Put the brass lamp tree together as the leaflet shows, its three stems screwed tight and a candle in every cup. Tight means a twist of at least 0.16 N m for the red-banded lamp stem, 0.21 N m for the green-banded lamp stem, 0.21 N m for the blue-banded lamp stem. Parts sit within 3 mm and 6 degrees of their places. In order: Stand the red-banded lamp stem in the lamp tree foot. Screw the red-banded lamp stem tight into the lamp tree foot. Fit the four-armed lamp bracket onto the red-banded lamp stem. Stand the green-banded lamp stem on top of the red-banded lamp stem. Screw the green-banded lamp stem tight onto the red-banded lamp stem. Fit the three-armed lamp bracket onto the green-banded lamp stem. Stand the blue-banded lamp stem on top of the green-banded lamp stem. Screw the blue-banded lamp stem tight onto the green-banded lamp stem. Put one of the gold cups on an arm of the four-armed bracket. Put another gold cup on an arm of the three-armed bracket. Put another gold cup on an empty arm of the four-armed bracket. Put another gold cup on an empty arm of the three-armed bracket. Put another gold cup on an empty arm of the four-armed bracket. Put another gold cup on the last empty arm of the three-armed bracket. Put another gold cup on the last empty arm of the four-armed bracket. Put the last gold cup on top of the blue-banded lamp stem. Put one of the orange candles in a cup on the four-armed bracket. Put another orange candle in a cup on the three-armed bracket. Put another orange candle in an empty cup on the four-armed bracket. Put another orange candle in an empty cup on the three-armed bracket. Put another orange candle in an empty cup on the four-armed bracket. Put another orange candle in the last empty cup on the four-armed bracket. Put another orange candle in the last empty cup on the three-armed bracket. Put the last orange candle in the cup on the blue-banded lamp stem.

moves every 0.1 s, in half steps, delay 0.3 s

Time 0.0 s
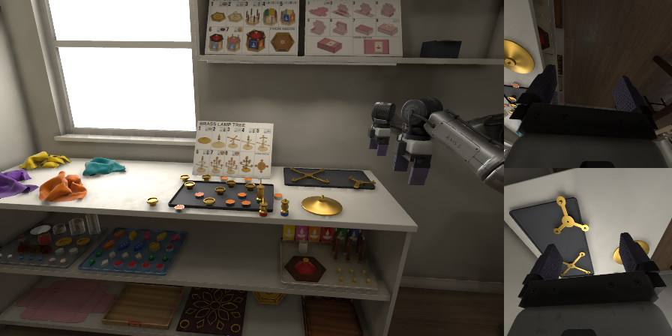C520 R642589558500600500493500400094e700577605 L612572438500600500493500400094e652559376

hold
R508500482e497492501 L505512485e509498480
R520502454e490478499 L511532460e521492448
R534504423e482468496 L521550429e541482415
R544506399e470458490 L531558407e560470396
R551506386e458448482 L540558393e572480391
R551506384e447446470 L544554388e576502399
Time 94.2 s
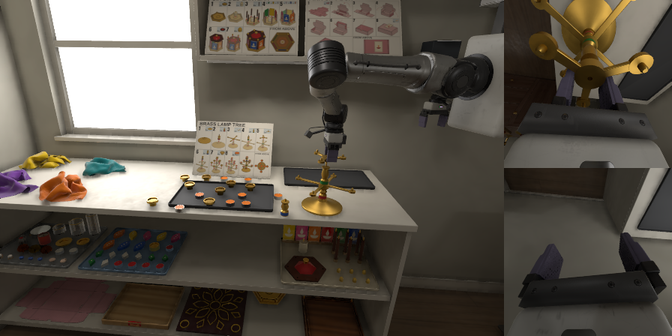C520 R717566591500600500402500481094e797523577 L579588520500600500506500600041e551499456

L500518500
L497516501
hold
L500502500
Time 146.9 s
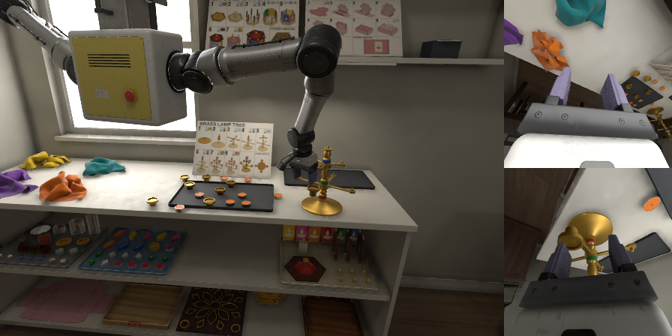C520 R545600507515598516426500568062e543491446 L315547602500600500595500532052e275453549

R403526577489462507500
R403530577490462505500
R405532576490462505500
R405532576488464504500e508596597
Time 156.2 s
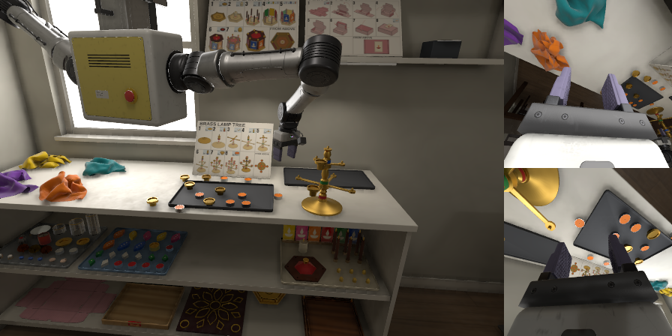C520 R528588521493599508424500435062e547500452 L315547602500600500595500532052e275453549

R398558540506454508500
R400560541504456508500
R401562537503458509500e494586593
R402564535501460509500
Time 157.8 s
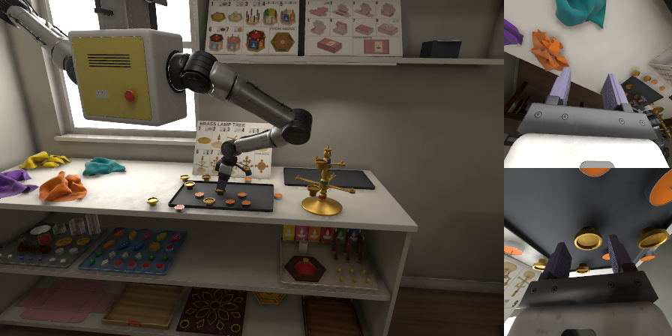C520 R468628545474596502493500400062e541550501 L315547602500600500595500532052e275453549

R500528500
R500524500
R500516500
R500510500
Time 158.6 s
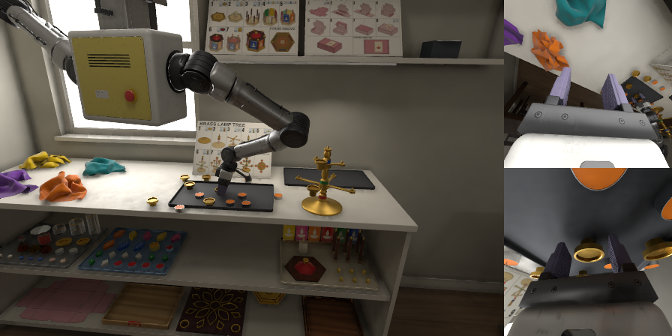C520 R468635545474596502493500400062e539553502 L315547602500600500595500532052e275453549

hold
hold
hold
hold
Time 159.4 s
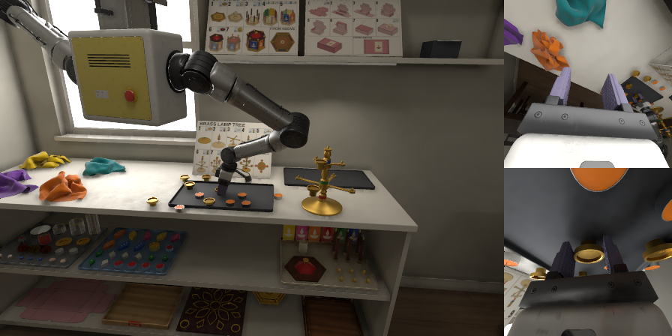C520 R468635545474597502493501400047e539553502 L315547602500600500595500532052e275453549

R519470487
R543454472
R568446453
R583442439
R588442432497500501500
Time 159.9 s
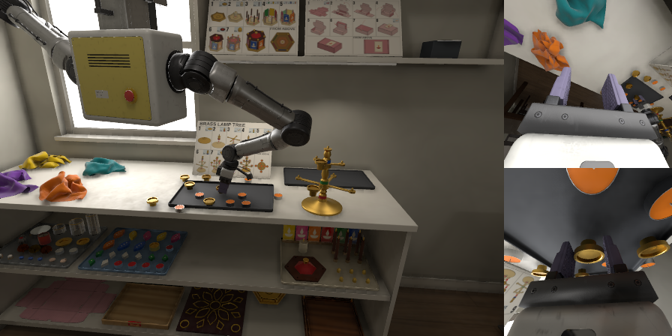C520 R472629542475597502493501400047e543548498 L315547602500600500595500532052e275453549

R588442432
R587442430
R583444427
R579448421
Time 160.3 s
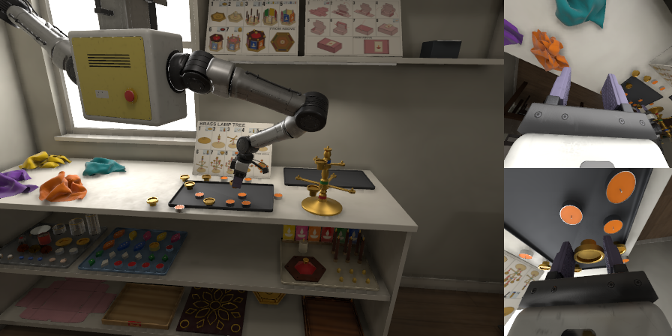C520 R492615526474597502493500400047e551528478 L315547602500600500595500532052e275453549

R580452419
R584456418
R590460425e465416421
R598464434e463430429
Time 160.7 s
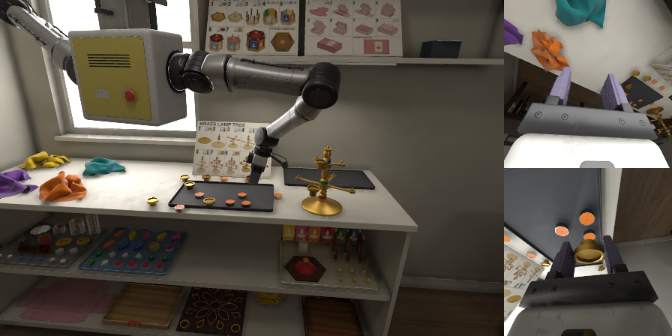C520 R507605511474597502493500400047e549506457 L315547602500600500595500532052e275453549

R604466442
R608468447500500500500
R611470453
R613472459
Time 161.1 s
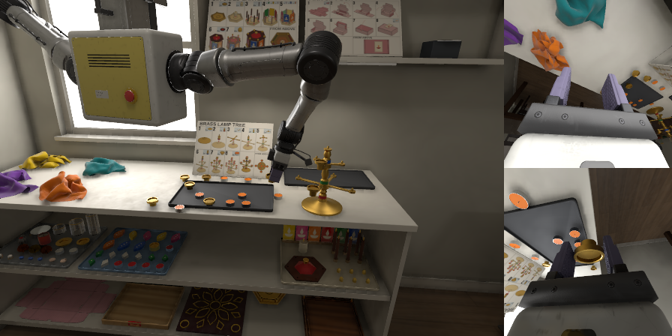C520 R528597497474597502493500400047e542491443 L315547602500600500595500532052e275453549

R614476466
R618482476
R620492487
R624500501
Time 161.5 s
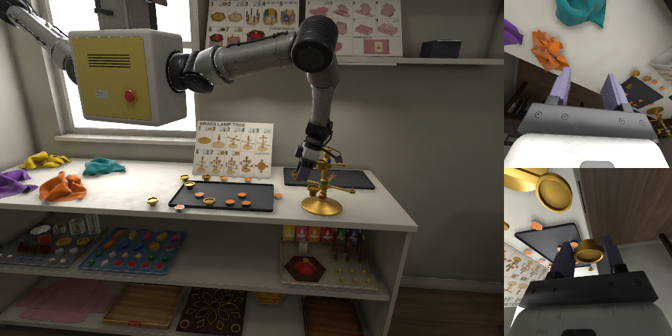C520 R555591487474596502493500400047e538486438 L315547602500600500595500532052e275453549

R621512517
R615526534
R605540552
R592550566
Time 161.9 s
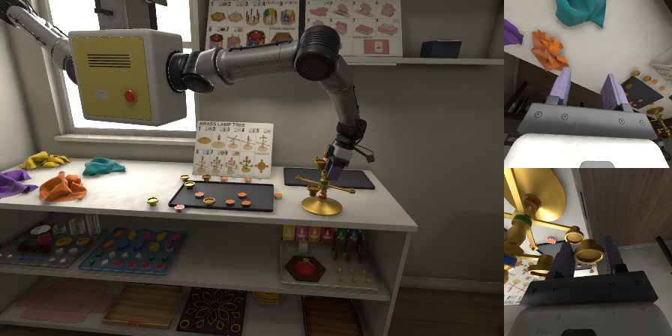C520 R581591488473596502493500400047e543494444 L315547602500600500595500532052e275453549

R573552571
R551548563
R530534542
R513518519
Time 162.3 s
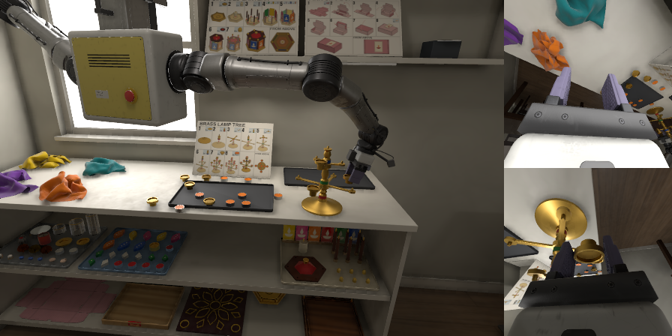C520 R599601501473596503493501400047e551511464 L315547602500600500595500532052e275453549

hold
R499500502500500500500
R497500501
R498504499
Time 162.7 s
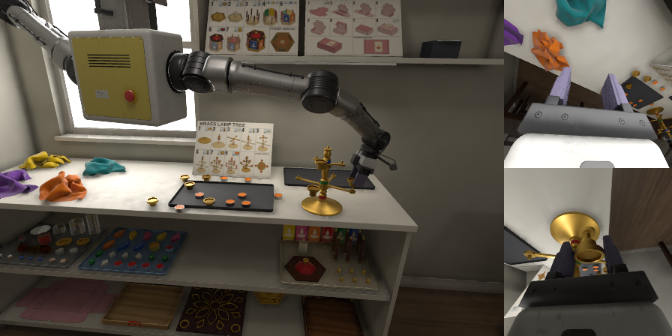C520 R602604505474597502493500400047e552517472 L315547602500600500595500532052e275453549

R501510498
R501512498
R500512500
R501512498
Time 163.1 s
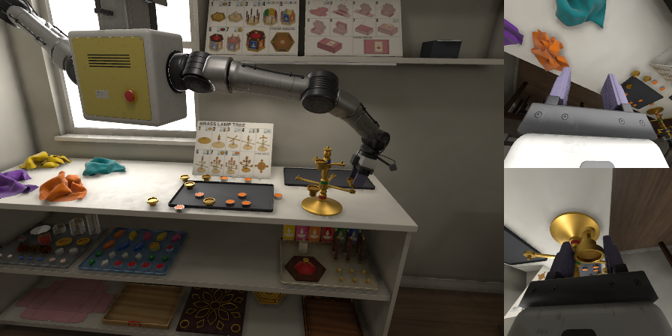C520 R602605505474596502493500400047e552517472 L315547602500600500595500532052e275453549

R500512500
R500512500
R500512500
R500508500
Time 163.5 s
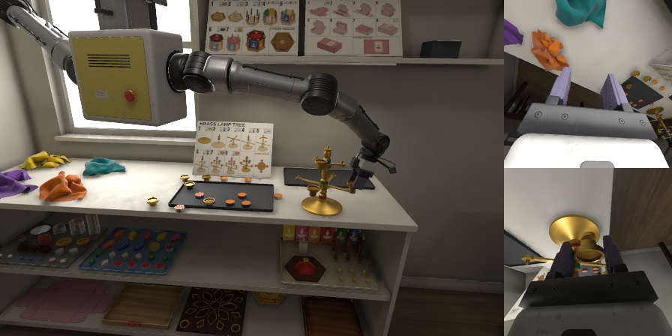C520 R602608504474596502493500400047e552519473 L315547602500600500595500532052e275453549

R500504500
hold
hold
R500502500500500500515
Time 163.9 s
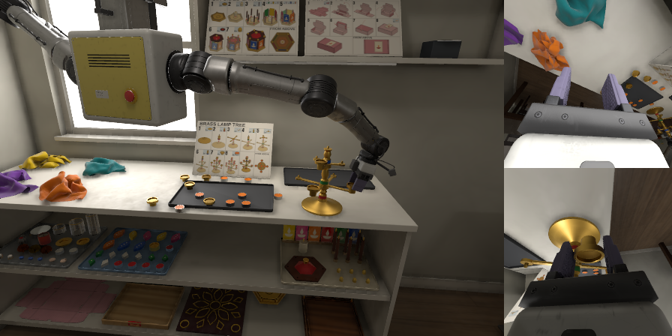C520 R602609504474596502493500400047e552520474 L315547602500600500595500532052e275453549

hold
hold
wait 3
R498486499
R497464497
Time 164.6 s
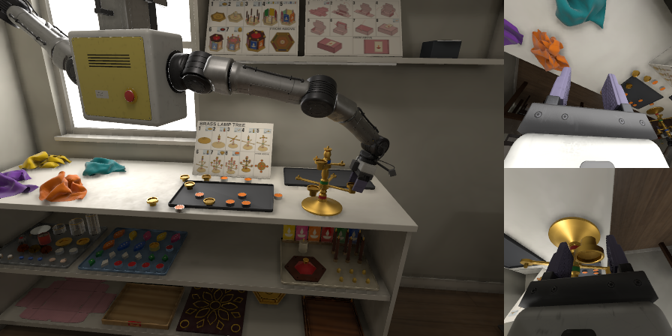C520 R602610504474596502493500400062e552521474 L315547602500600500595500532052e275453549

R489448484
R473444461
R448450441500498500500
R425460429e473426403
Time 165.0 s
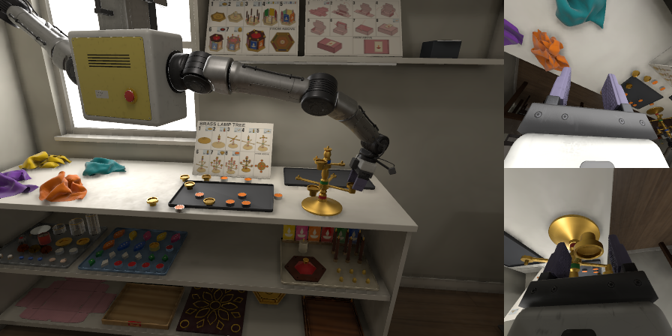C520 R601605504474596502493500400062e552515469 L315547602500600500595500532052e275453549

R407468431499492502500e464430406
R396470440501482503500
R390468457501474503500
R384468470499470502500
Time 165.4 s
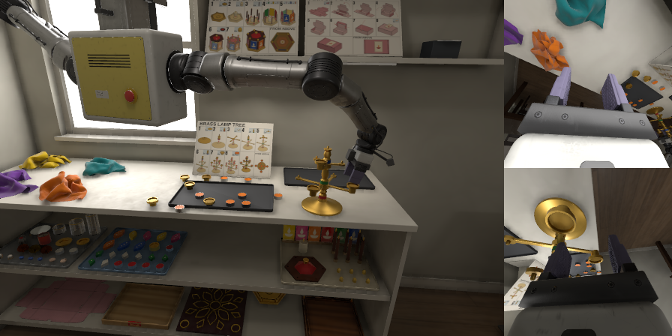C520 R589595491475597502494500400062e546500450 L315547602500600500595500532052e275453549

R383470491500466500500
R382476511500464500500
R385486535499462502500
R394498558499460502500
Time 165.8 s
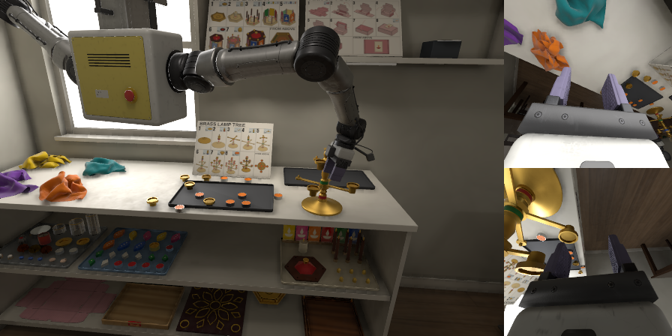C520 R562588483475597496517500401062e538487437 L315547602500600500595500532052e275453549

R403514569499458502500
R408528573499458502500
R406538566499458502500
R405544559502458501500
